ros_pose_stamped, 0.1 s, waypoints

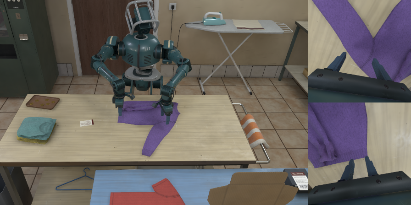R 587 -53 929, 0 0 -100, 99 12 0, 32. L 621 239 938, 0 0 -100, -91 -42 0, 78. Base. Camera 1971 274 2050, -80 -6 -59, -10 99 3
right_pose: {position: {x: 0.5873, y: -0.0530, z: 0.9288}, orientation: {x: -0.664, y: -0.748, z: -0.002, w: 0.000}}
right_gripper: {position: 0.0323}
left_pose: {position: {x: 0.6211, y: 0.2387, z: 0.9380}, orientation: {x: 0.844, y: -0.537, z: -0.002, w: 0.001}}
left_gripper: {position: 0.0779}
base: {forward: 0.0000, left: 0.0000, turn_left: 0.000}

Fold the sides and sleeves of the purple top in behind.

right_pose: {position: {x: 0.5880, y: -0.0511, z: 0.9078}, orientation: {x: -0.672, y: -0.740, z: 0.000, w: 0.002}}
left_pose: {position: {x: 0.6277, y: 0.2397, z: 0.9110}, orientation: {x: 0.849, y: -0.528, z: 0.000, w: 0.000}}
left_gripper: {position: 0.0699}
